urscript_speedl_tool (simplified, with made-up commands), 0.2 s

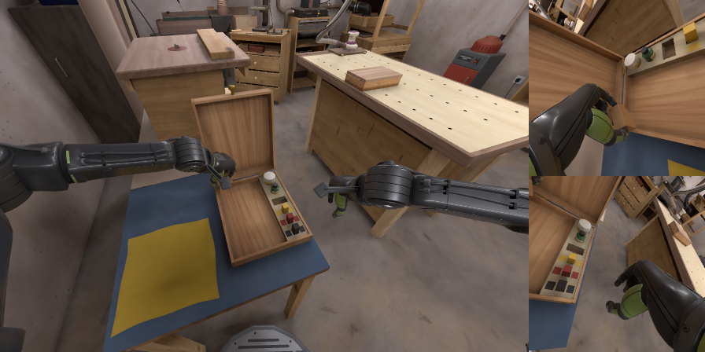R 192 447 323, 1 100 -1, -2 1 100, 20, tips 15 22 124, 15 72 126, 6 43 74, -10 40 66, -22 40 59. L -138 475 447, -21 97 14, -61 -2 -79, 29, tips 15 -17 124, 15 -76 125, 7 -45 63, -10 -43 56, -22 -42 51. Base. Camera 580, 0 71 70, 100 0 0

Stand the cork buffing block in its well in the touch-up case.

right: speedl(in_tool([-0.002, 0.001, 0.000, 0.00, 0.00, 0.00]), a=5)
right: rq_move(203)
right: set_thumb([0.000, 0.000, 0.000])
right: set_index([0.000, 0.000, 0.000])
right: set_middle([0.000, 0.000, 0.000])
right: set_ring([0.000, 0.000, 0.000])
right: set_little([0.000, 0.000, 0.000])
left: speedl(in_tool([0.183, -0.138, -0.072, 0.20, 0.04, 0.69]), a=5)
left: rq_move(219)
left: set_thumb([0.000, 0.000, 0.000])
left: set_index([0.000, 0.000, 0.000])
left: set_middle([0.000, 0.000, 0.000])
left: set_ring([0.000, 0.000, 0.000])
left: set_little([0.000, 0.000, 0.000])
set_base([0.000, 0.000, 0.00])
